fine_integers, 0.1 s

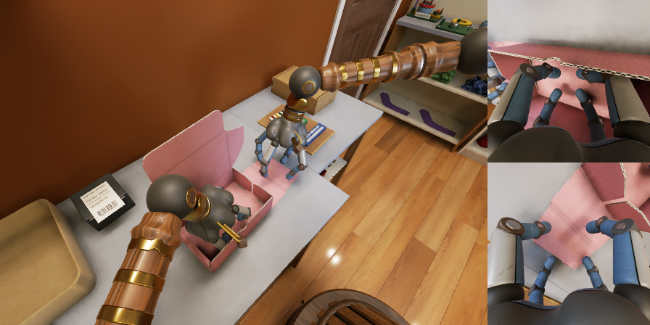R 629 -185 33, -1 30 -95, 100 3 0, 96, tips 0 -58 179, 57 0 179, 0 58 179, -56 0 178. L 610 59 30, 1 -39 -92, -73 63 -28, 48, tips 0 34 178, 35 0 179, 0 -34 179, -34 0 179. Base. Camera 379 229 623, 44 -46 -77, -73 -68 -1
62941,-18503,3316,-20200,-20901,-3179,9627,0,-5788,17886,5730,5,17861,34,5799,17913,-5593,29,17794,60996,5911,3026,11715,-26944,5605,4847,0,3360,17825,3465,-45,17852,40,-3447,17864,-3442,-13,17890,0,0,0

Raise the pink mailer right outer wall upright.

62927,-18123,3140,-20151,-20849,-3237,9608,0,-5765,17919,5772,-34,17882,34,5835,17889,-5894,-62,17893,60901,5739,2104,11637,-26903,5773,5940,0,4460,18236,3503,-44,17866,39,-3485,17878,-4062,-112,18179,-1,4,-1
